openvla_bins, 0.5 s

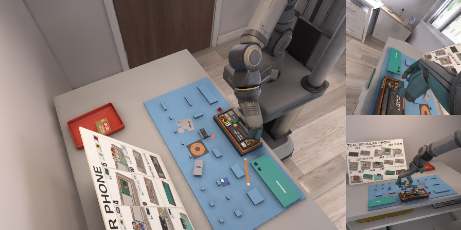R 225 50 690, 17 58 80, 1 81 -59, 2, tips 15 29 91, 15 51 92, 5 36 62. Base. Camera 1490, -4 -58 -81

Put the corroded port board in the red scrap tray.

134 136 129 126 89 76 7 128 128 128 128 128 128 128 128 128 128 128 128
